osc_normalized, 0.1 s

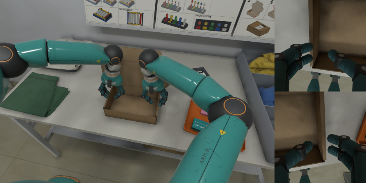R 564 -204 907, 0 -18 -98, 0 -98 18, 25, tips 0 -22 146, 12 21 146, -12 21 147. L 559 4 910, 0 16 -99, -1 -99 -16, 26, tips 0 22 146, 12 -21 146, -12 -21 147. Base. Camera 125 -212 1477, 64 14 -76, 20 -98 -1

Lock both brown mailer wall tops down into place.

[-0.002, 0.008, 0.000, 0.000, 0.000, 0.000, 0.60, 0.000, 0.000, 0.000, 0.000, 0.000, 0.000, 0.000, 0.000, 0.000, 0.000, -0.007, -0.004, 0.000, 0.000, 0.000, 0.58, 0.000, 0.000, 0.000, 0.000, 0.000, 0.000, 0.000, 0.000, 0.000, 0.000, 0.000, 0.000]
